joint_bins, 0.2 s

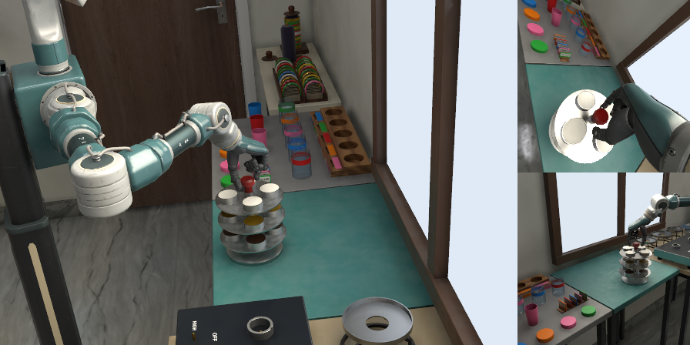R joints 83 91 -84 131 79 -55 18, 420 -259 999, -1 -1 -100, 90 44 -1, 27, tips 15 18 124, 15 76 125, 7 44 74, -10 41 63, -22 40 58. Torso joints 697. Base. Camera 23 -1631 1745, 26 85 -46, 94 -34 -9

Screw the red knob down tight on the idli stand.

125 122 132 105 187 123 29 71 128 128 128 128 128 128 128 128 128 128 128 129 128 128 128 128 128 128 128
